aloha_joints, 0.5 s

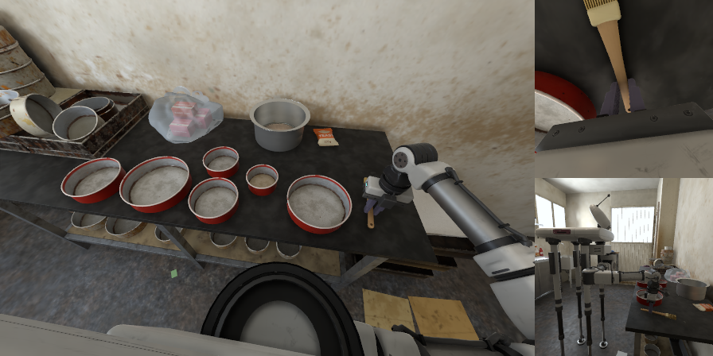R joints 94 89 -89 113 91 -92 30, 599 -275 799, -2 1 -100, -19 -98 -1, 17. Torso joints 537. Base. Head 8 50. Camera 246 11 1324, 64 9 -77, 14 -99 0
[1.638, 1.561, -1.550, 1.971, 1.587, -1.607, 0.519, 0.15, 0.537, 0.000, 0.000, 0.000, 0.139, 0.872]

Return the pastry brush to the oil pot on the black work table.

[1.634, 1.562, -1.564, 1.965, 1.583, -1.603, 0.519, 0.31, 0.538, 0.000, 0.000, 0.000, 0.139, 0.871]
